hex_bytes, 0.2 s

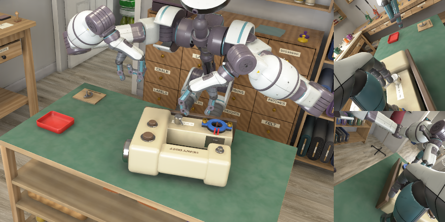R -87 662 1337, 0 100 0, 99 0 -15, 26, tips 21 26 153, 22 90 154, 9 54 93. L 172 705 1196, -3 100 -1, 100 3 6, 56, tips 21 -21 153, 34 -96 154, 9 -98 154. Base. Camera 874, 4 52 86, 100 -8 0

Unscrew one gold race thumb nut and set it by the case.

800800800800800800C728008008008008008008008008007E88BD7F980180DB5DAAF8007C7800800859800800859801800800800
